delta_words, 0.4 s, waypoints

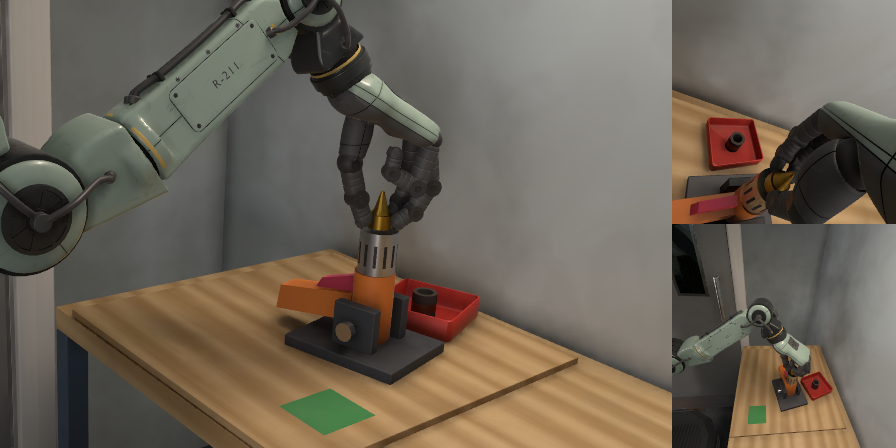R 73 269 962, -1 100 1, 94 0 34, 19, tips 19 35 148, 31 74 150, 8 72 149, -13 51 67. Camera 450, 2 29 96, 100 -8 0

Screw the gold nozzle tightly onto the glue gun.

R away 2 tipnear 1 cw 38 close 14t502512497i499494498m501496498r500500500
